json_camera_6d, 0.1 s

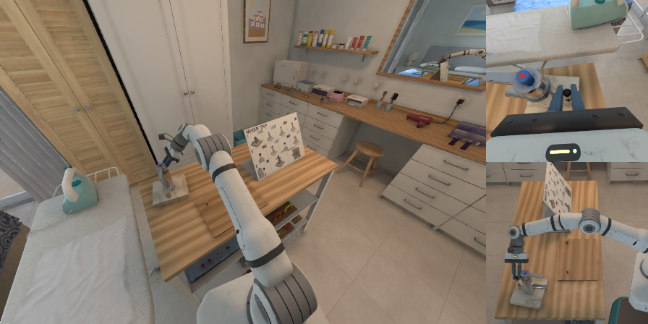R -409 27 829, -60 79 14, -54 -53 65, 14. Base. Camera 683, 0 -77 -64
{"arm": {"position": [-0.409, 0.027, 0.829], "rotation": [-0.586, -0.316, -0.746, -0.543, -0.530, 0.651], "gripper": 0.014}, "base": [0.000, 0.000, 0.000]}

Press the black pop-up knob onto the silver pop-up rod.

{"arm": {"position": [-0.409, 0.031, 0.832], "rotation": [-0.586, -0.316, -0.746, -0.543, -0.530, 0.651], "gripper": 0.000}, "base": [0.000, 0.000, 0.000]}
